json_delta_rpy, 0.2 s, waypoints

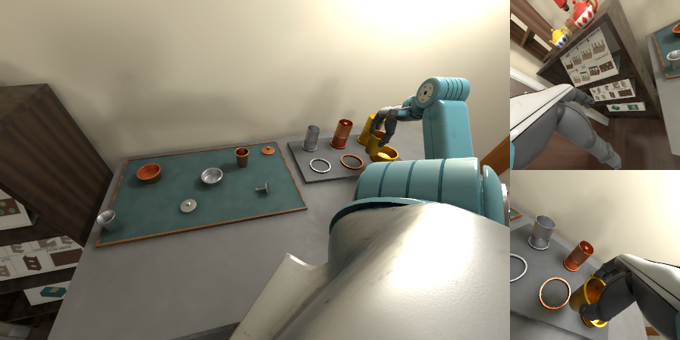R 148 -738 938, 0 1 -100, 59 -81 -1, 42, tips 15 17 124, 22 74 125, 4 74 125. L 516 257 1015, 0 0 -100, -100 0 0, 96, tips 15 12 123, 21 -106 124, 4 -106 125. Base. Head -52 45. Camera 133 -64 1328, 44 -55 -71, -79 -62 0

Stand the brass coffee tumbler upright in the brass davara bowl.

{"right": {"position": {"x": -24.9, "y": -44.2, "z": -2.1}, "rotation": {"roll": -0.8, "pitch": 0.0, "yaw": -9.3}, "grip": 0.29, "thumb": {"thumb_x": 1.4, "thumb_y": 16.3, "thumb_z": -2.8}, "index": {"index_x": -1.3, "index_y": -10.6, "index_z": -2.0}, "middle": {"middle_x": -0.3, "middle_y": -6.8, "middle_z": -2.2}}, "left": {"position": {"x": 0.0, "y": 0.1, "z": 0.0}}, "head": {"pan": 0.1, "tilt": 0.0}}
